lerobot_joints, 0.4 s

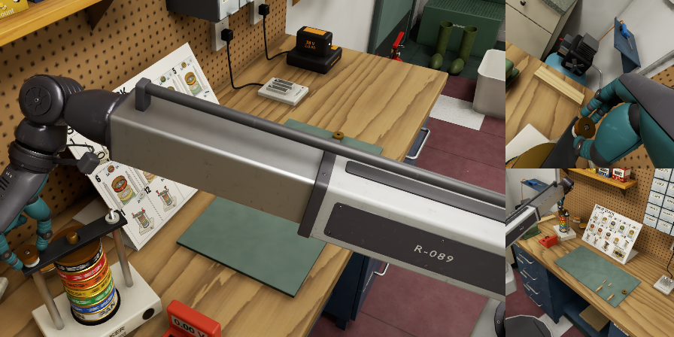R joints -20 100 245 33 -83 -64, 714 362 241, 0 0 -100, 9 100 0, 27, tips 15 26 122, 24 68 123, 6 67 122, -8 32 78, -18 32 70. Torso joints 700. Base. Camera 166 541 794, 46 -62 -64, -80 -60 0
{"j1.pos": -20.3, "j2.pos": 99.6, "j3.pos": 244.6, "j4.pos": 33.2, "j5.pos": -83.1, "j6.pos": -63.6, "grip.pos": 28, "thumb_x.pos": 14.7, "thumb_y.pos": 26.3, "thumb_z.pos": 122.1, "index_x.pos": 23.8, "index_y.pos": 68.3, "index_z.pos": 122.6, "middle_x.pos": 6.1, "middle_y.pos": 67.3, "middle_z.pos": 122.5, "ring_x.pos": -8.3, "ring_y.pos": 31.7, "ring_z.pos": 78.2, "little_x.pos": -18.0, "little_y.pos": 32.2, "little_z.pos": 70.0, "t1.pos": 699.9, "forward.pos": 0.0, "left.pos": 0.0, "turn_left.pos": 0.0}

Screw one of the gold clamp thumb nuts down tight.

{"j1.pos": -23.6, "j2.pos": 100.4, "j3.pos": 195.0, "j4.pos": 17.0, "j5.pos": -67.9, "j6.pos": -28.6, "grip.pos": 27, "thumb_x.pos": 15.1, "thumb_y.pos": 28.7, "thumb_z.pos": 121.7, "index_x.pos": 23.9, "index_y.pos": 65.8, "index_z.pos": 122.6, "middle_x.pos": 6.1, "middle_y.pos": 66.6, "middle_z.pos": 122.7, "ring_x.pos": -8.3, "ring_y.pos": 31.7, "ring_z.pos": 78.0, "little_x.pos": -17.9, "little_y.pos": 32.4, "little_z.pos": 70.5, "t1.pos": 699.9, "forward.pos": 0.0, "left.pos": 0.0, "turn_left.pos": 0.0}
